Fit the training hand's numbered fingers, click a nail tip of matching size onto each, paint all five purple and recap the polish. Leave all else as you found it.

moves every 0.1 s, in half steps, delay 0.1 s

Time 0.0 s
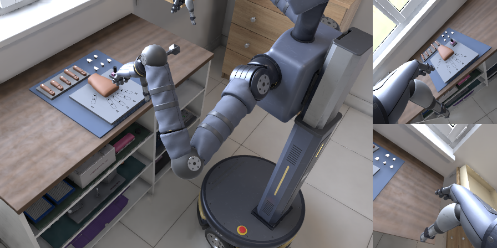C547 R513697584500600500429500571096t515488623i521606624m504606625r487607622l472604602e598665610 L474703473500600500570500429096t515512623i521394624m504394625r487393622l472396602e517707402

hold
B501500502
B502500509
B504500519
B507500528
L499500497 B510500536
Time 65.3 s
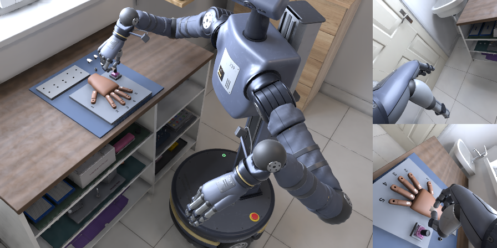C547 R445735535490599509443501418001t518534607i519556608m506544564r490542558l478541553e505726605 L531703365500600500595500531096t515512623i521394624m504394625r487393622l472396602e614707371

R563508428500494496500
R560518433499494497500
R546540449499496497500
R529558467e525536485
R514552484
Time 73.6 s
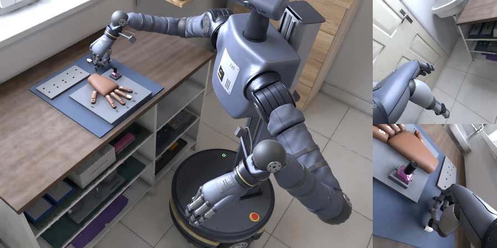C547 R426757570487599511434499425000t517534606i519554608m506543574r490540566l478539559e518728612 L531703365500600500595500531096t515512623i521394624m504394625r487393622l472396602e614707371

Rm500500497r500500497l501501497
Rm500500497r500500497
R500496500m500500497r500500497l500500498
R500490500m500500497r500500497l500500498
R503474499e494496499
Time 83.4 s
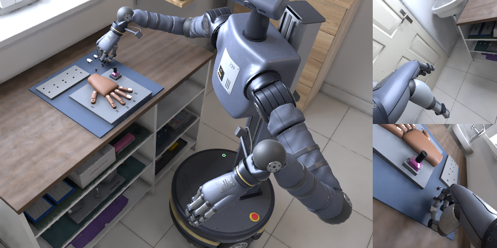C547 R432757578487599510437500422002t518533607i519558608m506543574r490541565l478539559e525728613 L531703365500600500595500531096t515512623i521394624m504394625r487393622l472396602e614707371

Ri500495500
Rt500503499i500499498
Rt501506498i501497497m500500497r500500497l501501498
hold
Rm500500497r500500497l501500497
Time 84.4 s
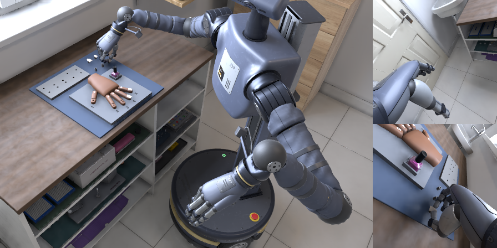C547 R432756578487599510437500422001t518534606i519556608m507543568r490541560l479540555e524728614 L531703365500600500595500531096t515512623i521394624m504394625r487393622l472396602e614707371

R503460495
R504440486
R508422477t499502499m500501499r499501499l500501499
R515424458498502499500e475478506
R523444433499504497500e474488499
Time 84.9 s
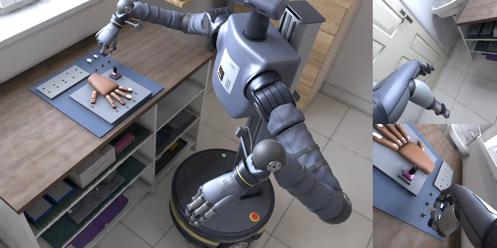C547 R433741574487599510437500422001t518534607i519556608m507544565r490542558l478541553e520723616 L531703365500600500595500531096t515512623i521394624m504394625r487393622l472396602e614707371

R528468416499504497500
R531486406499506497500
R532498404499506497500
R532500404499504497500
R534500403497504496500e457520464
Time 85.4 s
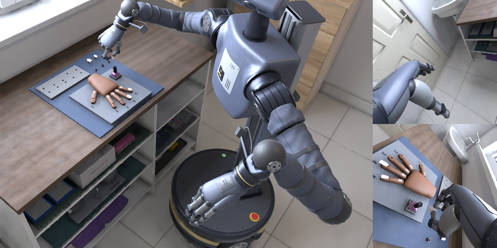C547 R441735553489599511434501425001t518534607i519556608m507544564r490542558l478542552e514722614 L531703365500600500595500531096t515512623i521394624m504394625r487393622l472396602e614707371

R534500403497504496500e452528451
R532500404499506497500e448530440
R532498404499506497500e448530431
R534502405499504497500
R533510407499504497500
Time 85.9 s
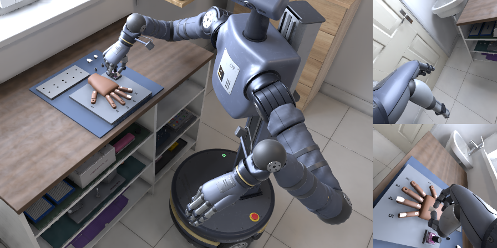C547 R450735527493599510430502428001t518534607i519556608m507544564r490542558l478542552e500728600 L531703365500600500595500531096t515512623i521394624m504394625r487393622l472396602e614707371

R526528422
R519552445498502499500
R512558470
R504542491
R500522500
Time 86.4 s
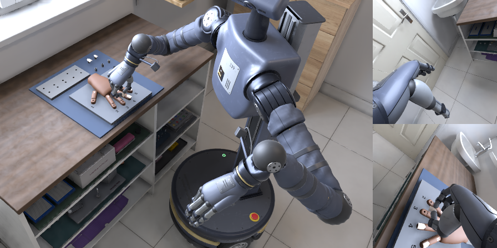C547 R456745508494599510428503430001t518534607i519556608m507544564r490542558l478542552e497737586 L531703365500600500595500531096t515512623i521394624m504394625r487393622l472396602e614707371

R500508500
hold
hold
hold
R499504502495500497500
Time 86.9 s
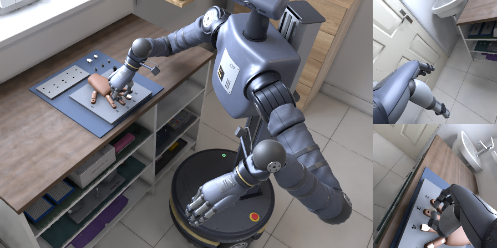C547 R456748508494599510429503430001t518534607i519556608m507544564r490542558l478542552e498737587 L531703365500600500595500531096t515512623i521394624m504394625r487393622l472396602e614707371

R499508502489498495500
R498510504486496493500
R498512504487496494500
R499514502493498497500
R500514500
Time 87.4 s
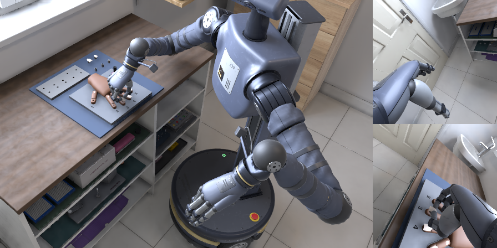C547 R456750508499600500430499428001t518534607i519556608m507544564r490542558l478542552e502738591 L531703365500600500595500531096t515512623i521394624m504394625r487393622l472396602e614707371

R500512500
R499508502
hold
hold
R499504502
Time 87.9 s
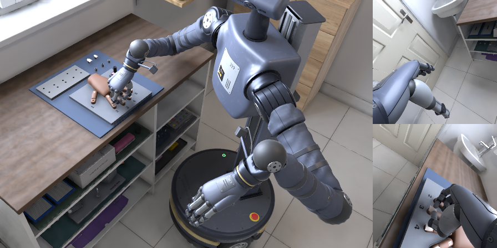C547 R456752508499600500430499428001t518533607i519556608m507544564r490542558l478542552e504739591 L531703365500600500595500531096t515512623i521394624m504394625r487393622l472396602e614707371

R499506502
R499510502
R499512502
hold
R498512499
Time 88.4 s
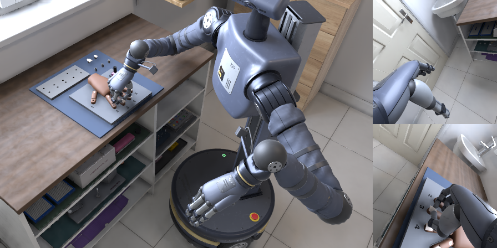C547 R456753508499600499430498428001t518533607i519556608m507544564r490542558l478542552e504739592 L531703365500600500595500531096t515512623i521394624m504394625r487393622l472396602e614707371

Rt498502498
hold
R500506500
R500502500
hold
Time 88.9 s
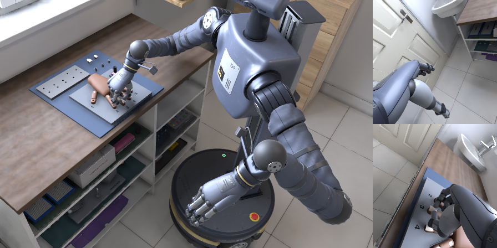C547 R456753508499600499430499428001t518534606i519556608m507544565r490542558l478542552e504739592 L531703365500600500595500531096t515512623i521394624m504394625r487393622l472396602e614707371

hold
Rt499502499i500497499
R500500500t500501500i500499500
Rt500499500i500501500
Rt500497500i500502499
Rt500496500i500504500
Rt500496500i499507500m500499503r500500502l500499502
Rt500499500m500500506r500500504l500498503
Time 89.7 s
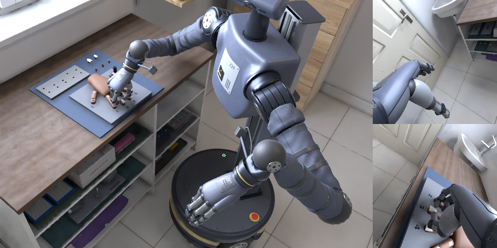C547 R456753508499600500430499428005t517531606i519558607m507544565r490542558l478542552e504739591 L531703365500600500595500531096t515512623i521394624m504394625r487393622l472396602e614707371

Rm500499507l500499502
R499498502m500500506r500500503l501498503
R499484502l501499503
R497464505r500500502l501499503
R490438517r500500502
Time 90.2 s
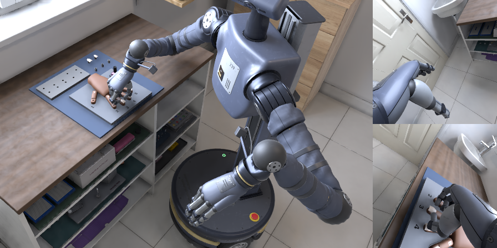C547 R456751509499600500430499428009t517530606i518564608m507543573r490542562l478539557e503738591 L531703365500600500595500531096t515512623i521394624m504394625r487393622l472396602e614707371

R479424530502500501500l500500502
R465438552504498502500m500500501r500499501
R452462570503498504500r500499501
R446484583505498504500e514472544
R444496586505496504500r500499501
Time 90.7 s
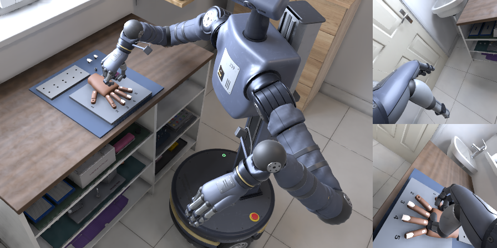C547 R448736520497600501431499428009t517530606i518564608m507544574r490541565l478539559e498729597 L531703365500600500595500531096t515512623i521394624m504394625r487393622l472396602e614707371

R441500587505496504500
R439502586505498504500
R442502585505498504500
R442502585505496504500
R442500585504496506500
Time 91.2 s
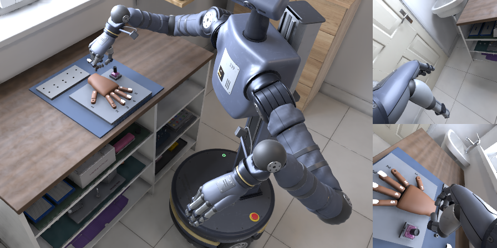C547 R432736544493600505433500426009t517530606i518564608m507544574r490540566l478539560e503722607 L531703365500600500595500531096t515512623i521394624m504394625r487393622l472396602e614707371

R442500585504498506500
R442502585506498505500
R443506584506498505500
R452526570505498504500
R463550555503498504500
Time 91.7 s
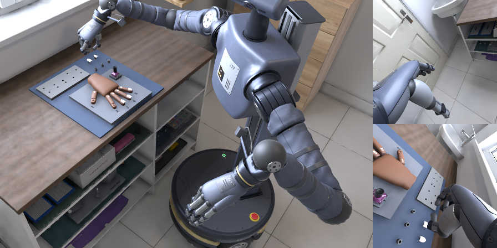C547 R416736567489599509435500424009t517530606i518564608m507544574r490540566l478539560e503717610 L531703365500600500595500531096t515512623i521394624m504394625r487393622l472396602e614707371

R477570535
R487576518
R496558505
R500532500
hold
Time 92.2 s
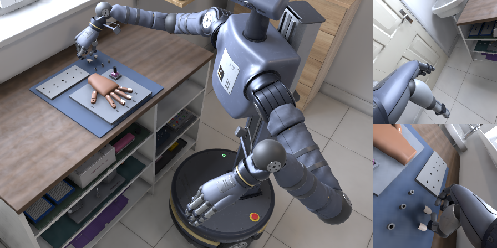C547 R410753576487599510436500423009t517530606i518564608m507544574r490540566l478539560e504722608 L531703365500600500595500531096t515512623i521394624m504394625r487393622l472396602e614707371

R500502500
R500500500
hold
Rt500497500i500503500
R500504500
R500508500
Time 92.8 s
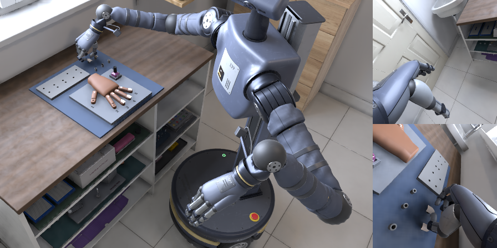C547 R410755576487599510436500423011t517528606i518565608m507544574r490540566l478539560e505722608 L531703365500600500595500531096t515512623i521394624m504394625r487393622l472396602e614707371

R503510499
R503510499
R500506500
hold
hold
hold
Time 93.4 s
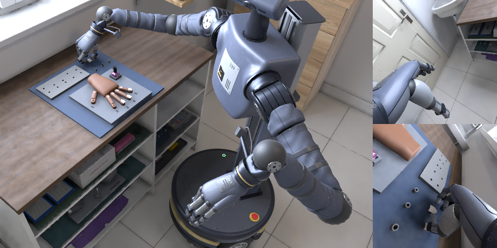C547 R410757576487599510436500423013t517527606i518567608m507544574r490540566l478539560e505723608 L531703365500600500595500531096t515512623i521394624m504394625r487393622l472396602e614707371

Rt500505500i500495500
hold
Ri500495500
Ri500495500
Rt500502500i500495500
Rt500502500i500495500
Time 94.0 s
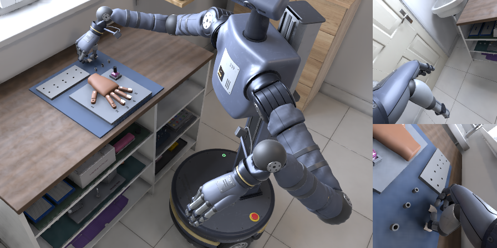C547 R410757576487599510436500423005t517531607i518561608m507544574r490540566l478539560e505723608 L531703365500600500595500531096t515512623i521394624m504394625r487393622l472396602e614707371

Rt500501500i500495500
Rt500500499i500499499
Rt501503497i501497497m500500498r500500498l501501498
Rm500500497r500500497
Rt501504498i501495498m500500497r500500497l501500497
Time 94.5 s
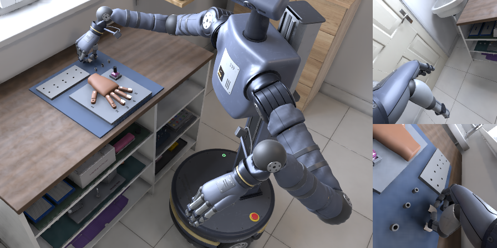C547 R410757576487599510436500423003t517532606i518558608m507544574r490540565l478539559e505723608 L531703365500600500595500531096t515512623i521394624m504394625r487393622l472396602e614707371

Rm500500497r500500497l501500498
R501496498m500500497r500500497l500500498
R500490500m500500497r500500497l500500498
R501476498
R503460495500502500500m500500497r500501498l501501498
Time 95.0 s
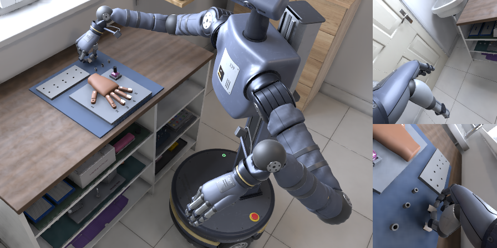C547 R410756576487599510436500423003t518533607i518558609m507544569r490540561l479540555e505723608 L531703365500600500595500531096t515512623i521394624m504394625r487393622l472396602e614707371

R504442486500506500500
R505422476500510500500
R509422458501516498500t499503498m500501498r500501499l500501499e481488493
R516444433499526497500
R522472415497532496500
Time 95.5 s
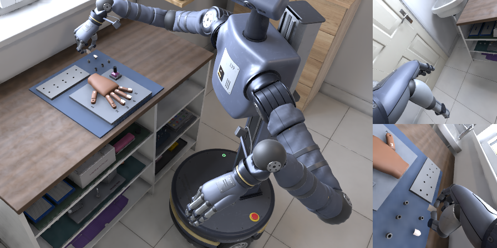C547 R411739570488599511430500428003t518533607i518558609m507544565r490541559l479541553e502718609 L531703365500600500595500531096t515512623i521394624m504394625r487393622l472396602e614707371

R522488411496534498500
R522498411499536497500
R523500409499536497500
R521498408496536498500
R523500409497536496500
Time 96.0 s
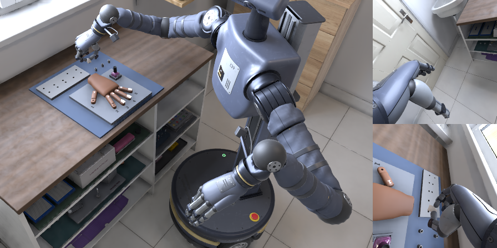C547 R418735546494599513411501454003t518533607i518558609m507545564r490542558l479541553e495723599 L531703365500600500595500531096t515512623i521394624m504394625r487393622l472396602e614707371

R522500411499536497500
R522500411499536497500
R522502411497534496500
R522508411497534496500
R521528423499530497500
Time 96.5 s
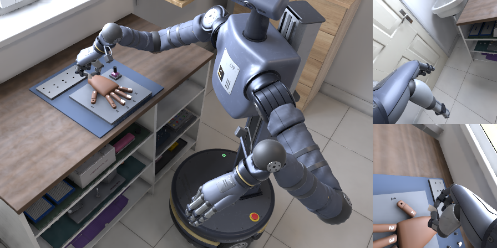C547 R425736519502599511401503490003t518533607i518558609m507545564r490542558l479541553e483730572 L531703365500600500595500531096t515512623i521394624m504394625r487393622l472396602e614707371

R515554445500518500500
R507560470500508500500
R502544490
R501522498
R502508501500500500500
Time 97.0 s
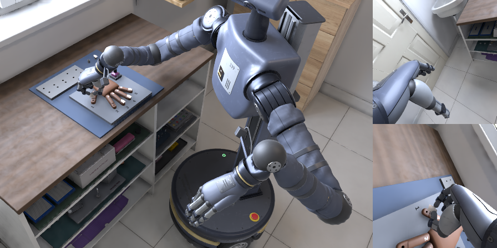C547 R427746509504599511400503502003t518533607i518558609m507545564r490542558l479541553e485735566 L531703365500600500595500531096t515512623i521394624m504394625r487393622l472396602e614707371

hold
hold
R500502500496498503500
R500504500491496505500
R502506501487492509500
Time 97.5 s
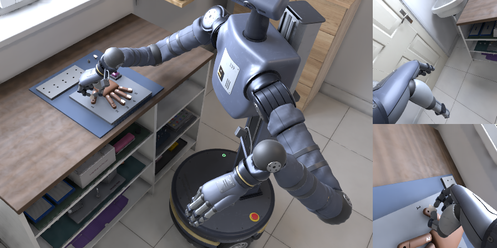C547 R427748509503599510400502502003t518533607i518558609m507545564r490542558l479541553e486736566 L531703365500600500595500531096t515512623i521394624m504394625r487393622l472396602e614707371

R502508501486492511500
R502510501489494508500
R500514500496496505500
R500514500
R499510502t499502499i501494496r500501499
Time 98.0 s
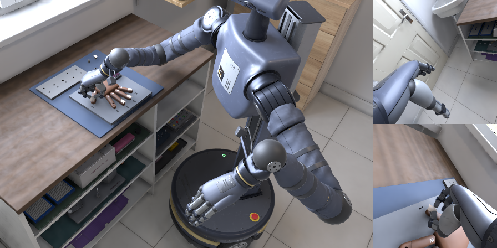C547 R427750508495600500400495496003t518533607i518558609m507545564r490542558l479541553e491739572 L531703365500600500595500531096t515512623i521394624m504394625r487393622l472396602e614707371

R501508503
R501506503
hold
Rt499504498
hold
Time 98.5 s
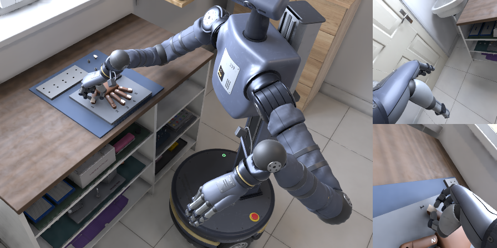C547 R427752509495600501400495496003t518532607i518557607m507545564r490542557l479541552e491739573 L531703365500600500595500531096t515512623i521394624m504394625r487393622l472396602e614707371

hold
R499504502
R499506502
R499508502
R499510502
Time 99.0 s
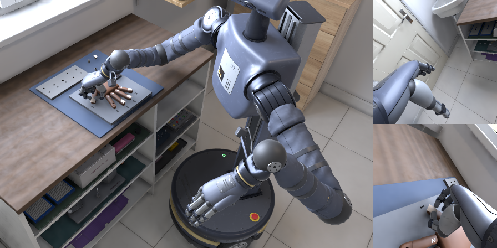C547 R427752509495600500400495496003t518532607i519557607m507545564r490542557l479541552e492740573 L531703365500600500595500531096t515512623i521394624m504394625r487393622l472396602e614707371

R499512502
R499512502
R499512502
hold
R499508502
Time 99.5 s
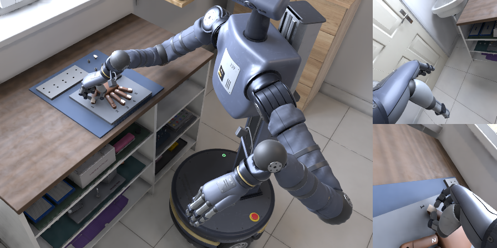C547 R427752509495600500400495496003t518532607i519557606m507545564r490542557l479541552e492740573 L531703365500600500595500531096t515512623i521394624m504394625r487393622l472396602e614707371

R499504502
hold
Ri501495499
hold
R500504500
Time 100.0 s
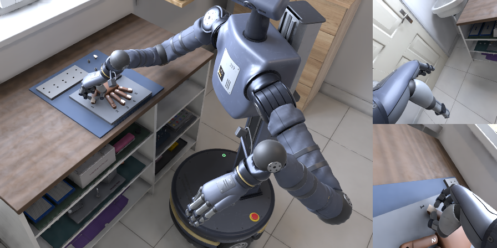C547 R427752509495600500400495496003t518532607i519557607m507545564r490542557l479541552e492740573 L531703365500600500595500531096t515512623i521394624m504394625r487393622l472396602e614707371

Ri500496499
Rt500501499i500499499
Rt500499500i500501500
R499504502t500497500i500502500
Rt500495501i500504500
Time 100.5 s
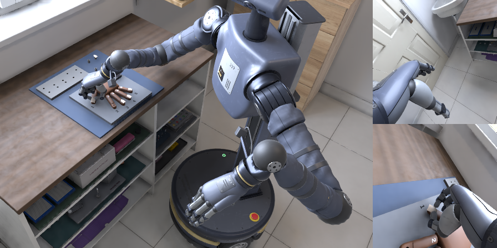C547 R427752509495600501400495496004t518532607i519558607m507545564r490542557l479541552e492740573 L531703365500600500595500531096t515512623i521394624m504394625r487393622l472396602e614707371

Rt500495500i499505500
Rt500498499i499505500m500499504r500498503l500498502
Ri499504501m500500506r500498504l500499504
R500496500m500500506r500497504
R499480502t500501500m499500505r500500505l500500502
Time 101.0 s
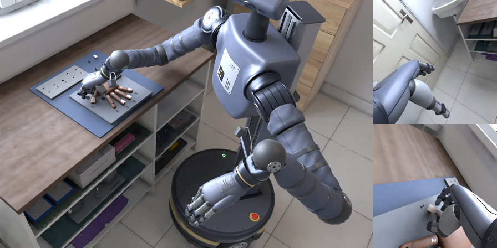C547 R427753509495600501400495496012t518527606i518565607m507544569r490540561l478540555e492740573 L531703365500600500595500531096t515512623i521394624m504394625r487393622l472396602e614707371

R499460506500498500500m499499504l500500502
R496436522500492500500r500501503
R493420543502486501500l500500502
R491438571504478500500
R487468593506470501500
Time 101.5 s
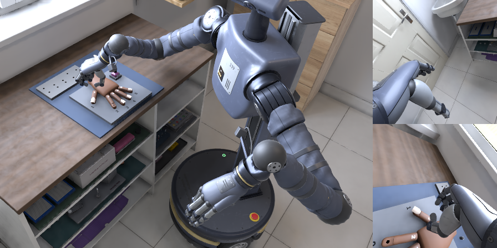C547 R426738516494600501401495488011t518528607i517565608m506543574r490540565l478540558e488735576 L531703365500600500595500531096t515512623i521394624m504394625r487393622l472396602e614707371

R483490607508466502500l501499501
R483500611508464502500
R484502610506464501500
R483500607506464501500
R482500609508464502500
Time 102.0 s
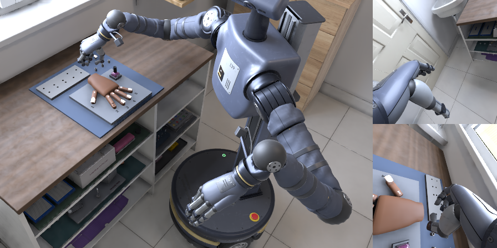C547 R422736545492600506410496456011t518528607i517565608m506543574r490540566l479539560e498725600 L531703365500600500595500531096t515512623i521394624m504394625r487393622l472396602e614707371

R484500610508464502500
R484500610506464501500
R484504605506466501500
R485526593505470503500
R488550576505476503500
